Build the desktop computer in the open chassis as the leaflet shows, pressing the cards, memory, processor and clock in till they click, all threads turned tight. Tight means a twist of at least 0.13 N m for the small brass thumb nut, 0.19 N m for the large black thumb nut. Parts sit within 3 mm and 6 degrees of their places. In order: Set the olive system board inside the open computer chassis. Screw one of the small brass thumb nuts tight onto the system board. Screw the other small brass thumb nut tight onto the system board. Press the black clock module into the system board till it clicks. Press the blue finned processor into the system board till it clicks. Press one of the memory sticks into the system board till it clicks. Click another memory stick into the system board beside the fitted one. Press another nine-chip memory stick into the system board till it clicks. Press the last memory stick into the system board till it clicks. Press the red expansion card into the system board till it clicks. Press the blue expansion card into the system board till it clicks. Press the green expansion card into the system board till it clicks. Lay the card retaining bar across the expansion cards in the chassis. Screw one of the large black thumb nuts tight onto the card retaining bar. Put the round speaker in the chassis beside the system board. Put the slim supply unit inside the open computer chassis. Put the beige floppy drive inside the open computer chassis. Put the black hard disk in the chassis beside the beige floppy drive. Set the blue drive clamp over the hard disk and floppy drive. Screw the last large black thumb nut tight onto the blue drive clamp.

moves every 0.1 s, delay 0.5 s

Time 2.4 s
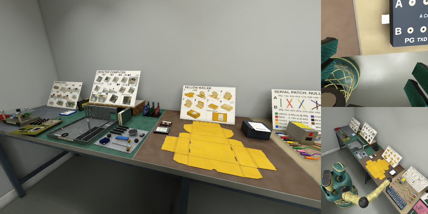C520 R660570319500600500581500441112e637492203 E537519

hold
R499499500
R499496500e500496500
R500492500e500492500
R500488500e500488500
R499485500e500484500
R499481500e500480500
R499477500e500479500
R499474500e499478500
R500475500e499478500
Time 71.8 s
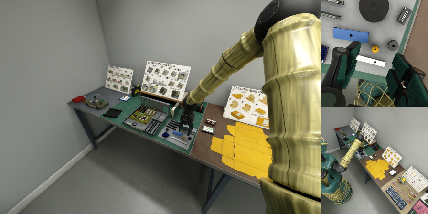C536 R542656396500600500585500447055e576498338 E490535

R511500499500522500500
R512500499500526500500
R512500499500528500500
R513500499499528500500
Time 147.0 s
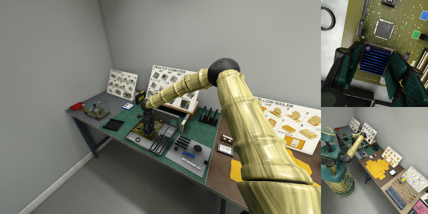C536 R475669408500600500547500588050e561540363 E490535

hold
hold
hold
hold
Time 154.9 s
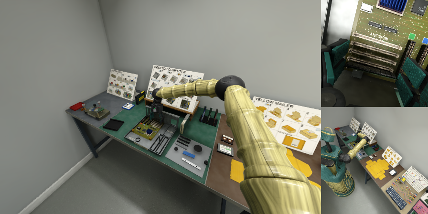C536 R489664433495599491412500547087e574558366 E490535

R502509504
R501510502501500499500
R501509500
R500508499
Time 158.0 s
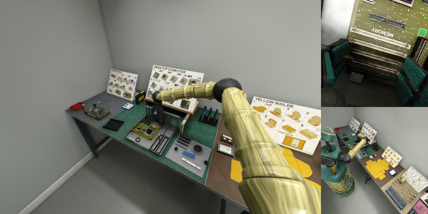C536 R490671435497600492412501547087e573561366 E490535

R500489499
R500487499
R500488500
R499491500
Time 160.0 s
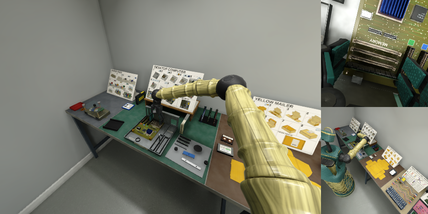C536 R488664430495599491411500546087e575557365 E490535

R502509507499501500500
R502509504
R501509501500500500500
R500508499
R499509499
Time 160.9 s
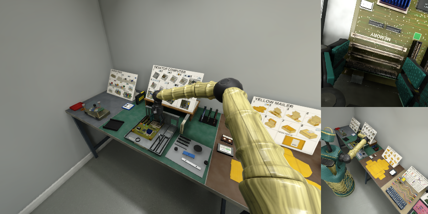C536 R489669433495599489412501548087e573561366 E490535

R498511500
R498514500
R498514500
R498516500
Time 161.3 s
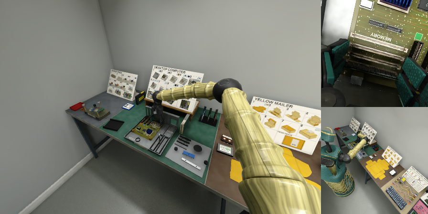C536 R489670434495599489412501548087e573562367 E490535

R498518500
R498519500
hold
hold
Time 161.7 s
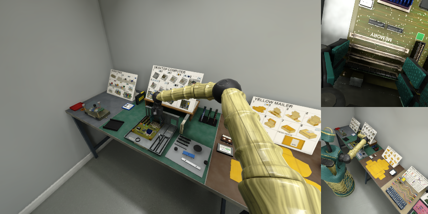C536 R489671434495599490412501548087e572562367 E490535

R498513500e503513501
R498508500e505510500
R498503500e502504500
R498498500e501498499
R499497500e500498500
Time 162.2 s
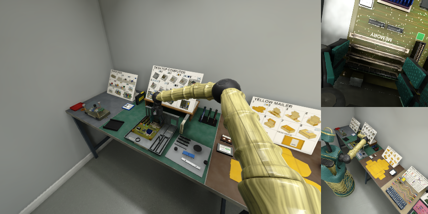C536 R489671434496599490412501548087e572562368 E490535

Re499497500
hold
hold
R498497499500500500510
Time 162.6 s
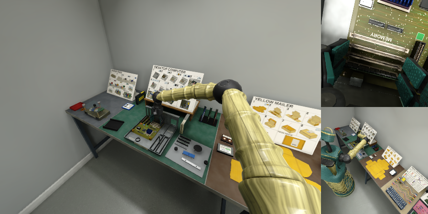C536 R489671433495599489412501548087e573563367 E490535

R499497499500500500509
hold
R500500500
R500500500
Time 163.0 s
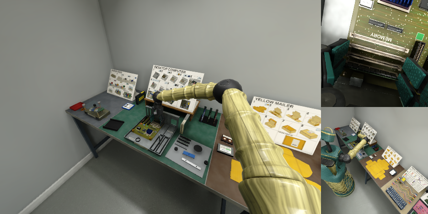C536 R490671433495599489412501548087e573563366 E490535

R500497500
R500492499
R499485498
R498480497
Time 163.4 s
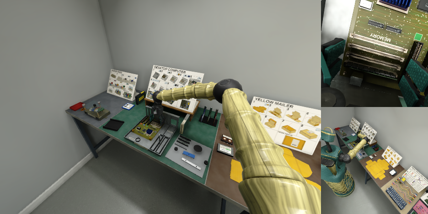C536 R489670433495599489412501548097e574562366 E490535

R496479493
R494480489e505488497
R494486490
R496492494
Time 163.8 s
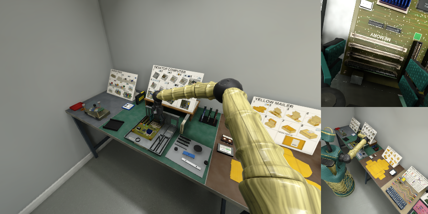C536 R489669433495599489412501548096e574561366 E490535

hold
R500499499
hold
hold
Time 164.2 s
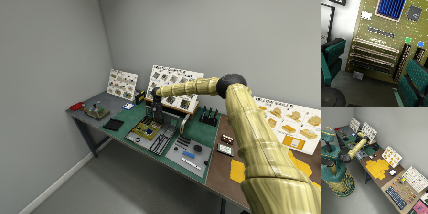C536 R488660430495599489412501548096e575555365 E490535

R500495500501500500500
R499488500502500499500
R500477500503500498500
R501467499504500498500e505479494
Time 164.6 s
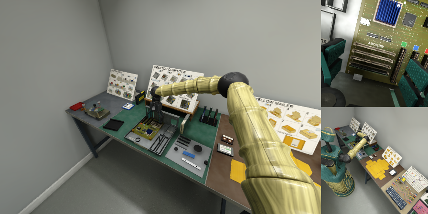C536 R487658429495599489412501548096e576554365 E490535

R507458493506500497500e514468488
R516458483507500497504e522463484
R529475470505501498500e536470481
R540498459e546483480
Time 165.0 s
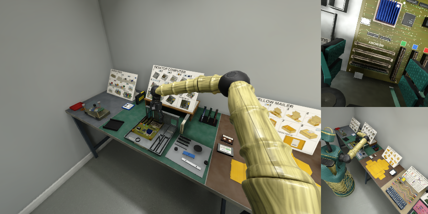C536 R487655429495599490412501548096e576552364 E490535

R543514456e548493480
R543520456499501499500e546498480
R542523455499502499500e543502481
R542524455e543504480
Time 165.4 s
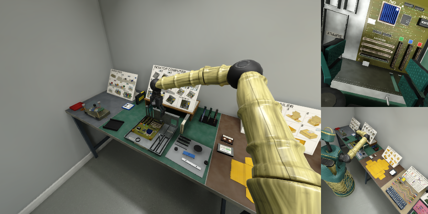C536 R491639425499600499412500548098e582539359 E490535

R542524457499501500500e541506479
R539523461499501500500e538507479
R532520467e531508482
R524515474499501499500e524506486
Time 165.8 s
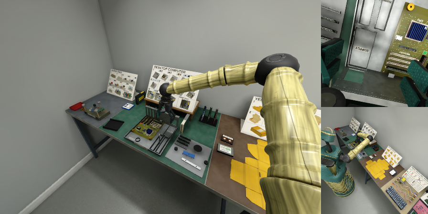C536 R508642407500600501413499549100e602533350 E490535

R516509482
R509505489
R504503495
hold
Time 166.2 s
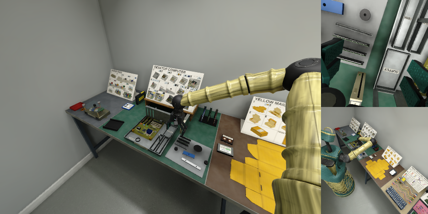C536 R527652389499600501414499551100e621536342 E490535

hold
hold
R500504499501500500500
R500510499502500499500
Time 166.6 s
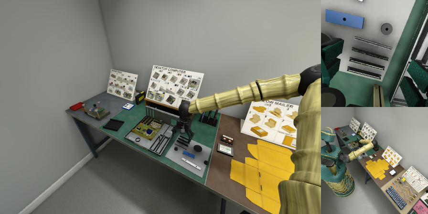C536 R535657381500600501414500552100e628538337 E490535

R499518499504500497500
R499523500506500496500e487504511
R499523500506501497500e490507510
R500520499504501498500e492507508
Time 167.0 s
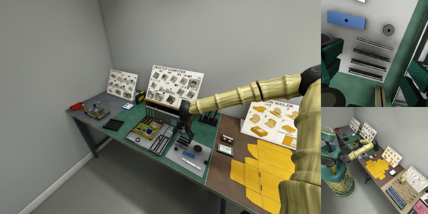C536 R535657381500600500414500552100e629538337 E490535

R500516499502500499500e493506507
R500514501e494506506
R500511501e497506504
R500509500e499506503
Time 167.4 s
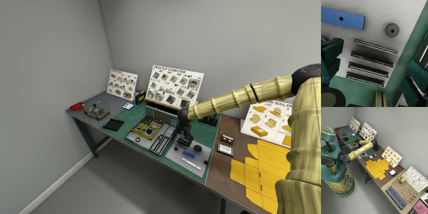C536 R535666381504600507414500552100e625539340 E490535

R500505500
hold
R500500500
R500499500500500500483
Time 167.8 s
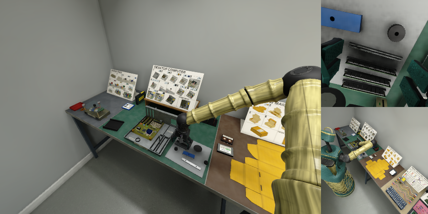C536 R535673381506599509415500552100e622541343 E490535

hold
hold
hold
hold
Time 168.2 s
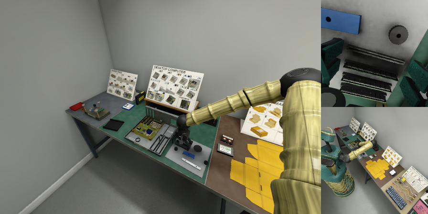C536 R535675381505599509415500552100e621543344 E490535

R499500500500500500495
hold
hold
R500495500
R500489500
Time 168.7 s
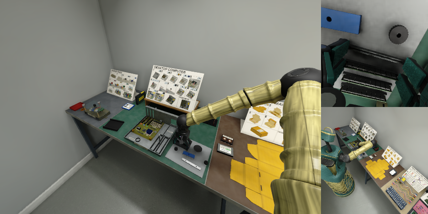C536 R535675381505599509415500552088e622543344 E490535

R500481499499500501500
R499473499497500502500e510491489
R496463502494500503500e513491487
R492455507493499504490e510489488
R484452515495499503500e498485495
R476453524498499501500e484482504
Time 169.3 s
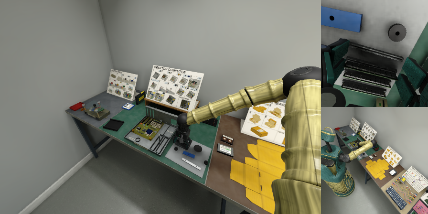C536 R535672381505599509415500552088e622542343 E490535

R467461533499499500500e471484513
R462470539500499500500e464489519
R460480542500498500500e458496524
R458486544e455500525
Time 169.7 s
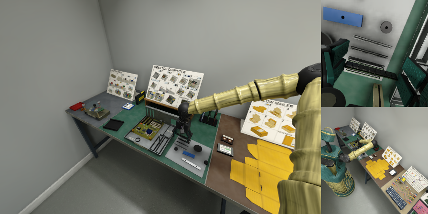C536 R533655383500600502414499552087e627537338 E490535

R457491544501499500500e453504525
R457492545501499500500e452506523
R457493545501498500500e452510522
R458497543
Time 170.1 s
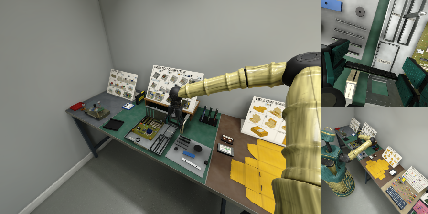C536 R519639398500600500413500550087e616531343 E490535

R468515533
R480535521
R492549510e486529512
R499553503501499501500
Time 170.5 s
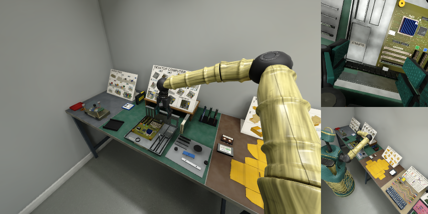C536 R500635417500600499412501548087e595532353 E490535

R501548500
R501538499
R501524499
R502515499e501510502
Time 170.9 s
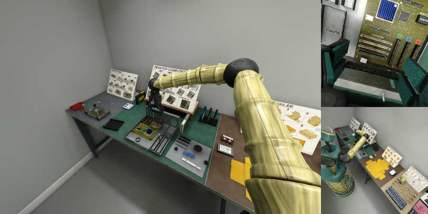C536 R487644429500600499412501547087e577540361 E490535

R502506500
R501502500
hold
hold
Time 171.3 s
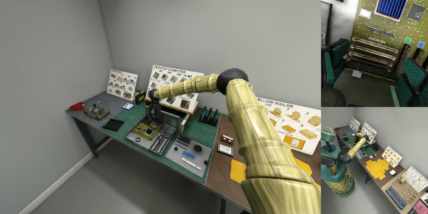C536 R487662429500600500411500546087e573550364 E490535

hold
R500503499499501500500
R500506499
R500508500
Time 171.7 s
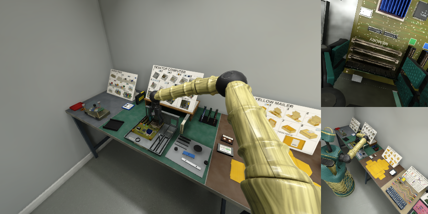C536 R488665430499600500411500547087e573553365 E490535

R500508500500500501500
R500508500
R500508500
R500507500
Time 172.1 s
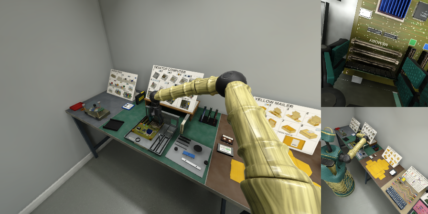C536 R488666429499600499412500547087e573553365 E490535

R500508499
R500508500
hold
hold
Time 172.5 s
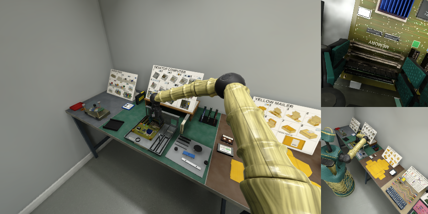C536 R488669430499600499412499547087e573555365 E490535

R500508500
R500511500
R500514500
R500517500
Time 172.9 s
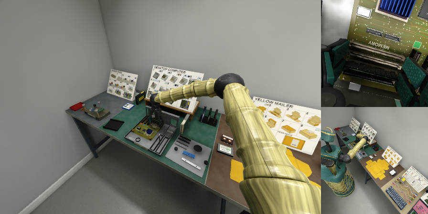C536 R488670430499600499412499547087e572556366 E490535

R500520500
R500518500e498514503
R500518500
hold
hold
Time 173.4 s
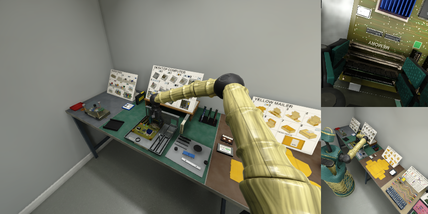C536 R487671430499600500412499547087e572556366 E490535

R500512500
R500507500
R500502500
R500498500
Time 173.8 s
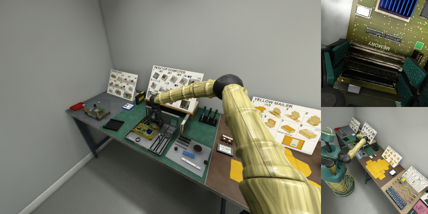C536 R487672431499600501412499547087e572557367 E490535

R500497499
hold
hold
R500497499500500499510
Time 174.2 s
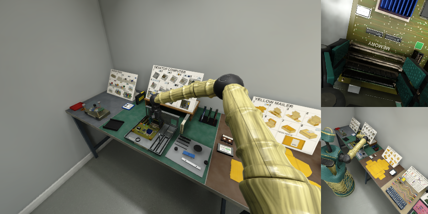C536 R488672430499600500412499547087e572557366 E490535

R500497499500500499509
hold
R500500500500500500500
R500497501
R500492500
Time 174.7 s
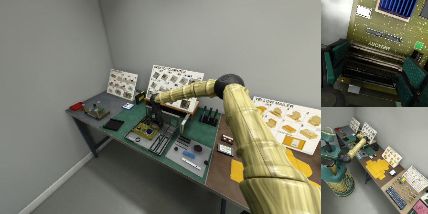C536 R488671429498600499412499547087e573556365 E490535

R499483499
R499475499e506490497
R500474500
R500481500
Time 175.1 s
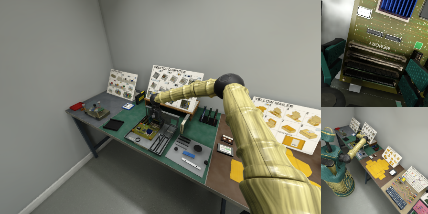C536 R488671429499600499412500547096e572556365 E490535

R499489499
R499496499
hold
R500500500
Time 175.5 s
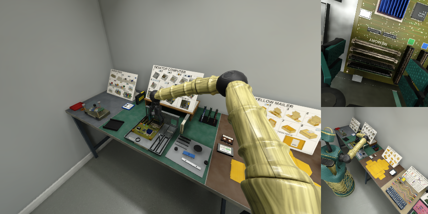C536 R488662430499600499412499547096e574553365 E490535

hold
R499497500
R499492500
R500483499
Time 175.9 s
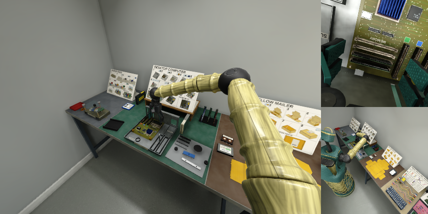C536 R488658429499600499412500547096e575550364 E490535

R501472499
R507462494501500499500e512479492
R516456485e523473487
R529463475501501499504e537472481
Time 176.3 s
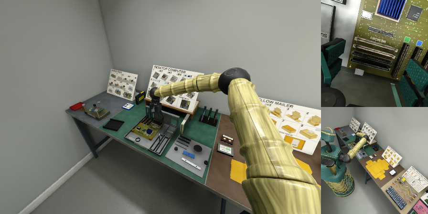C536 R488658429499600499412500547096e575549364 E490535

R540481465
R547498460499501500500
R550507458499501500500e553493476
R549510457499502500500e553499475
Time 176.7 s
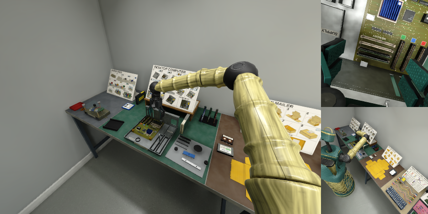C536 R490645427500600500412500547096e578543361 E490535

R549512457e551501473
R548517459499501499500e548504473
R544523462499502499500e542509476
R535528469
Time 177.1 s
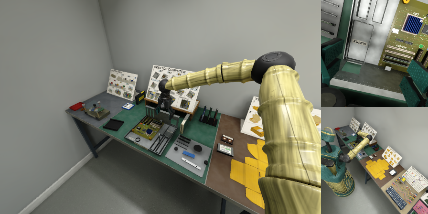C536 R507637413500600501413499549100e596532353 E490535

R524530479499501500500
R514527488
R507518493
R503510496
